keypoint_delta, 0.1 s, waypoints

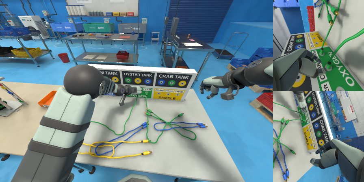R 321 294 305, 19 98 6, -32 0 95, 10, tips 13 23 105, 13 56 105, 5 37 63, -8 34 55. L 4 462 505, 4 70 71, -100 8 -2, 11, tips 12 -23 104, 12 -56 105, 6 -37 62, -8 -34 56. Base. Head 7 41. Camera 1369, 0 66 75, 100 0 0

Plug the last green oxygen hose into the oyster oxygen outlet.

R500501501500500504502500495t500500500i500499501m500500500r500500500 L501487494488502495478503500t500500500i499500500m500500500r500500500 B500500500
